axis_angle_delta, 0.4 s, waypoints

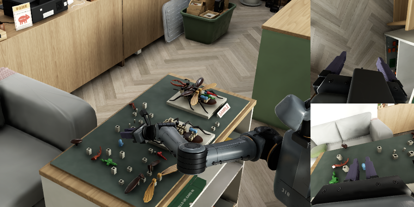R 352 -763 935, 36 -83 -42, -92 -39 -2, 21. L 461 -38 706, 0 0 -100, 0 -100 0, 94. Base. Camera 1135 634 2110, -47 -70 -54, -84 55 2

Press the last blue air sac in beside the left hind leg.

right position: 1.3 -0.4 -0.3; rotation: 0.26 -0.07 -0.96 27.1
left position: 0.1 0.1 0.0
base: 0.0 0.0 0.0
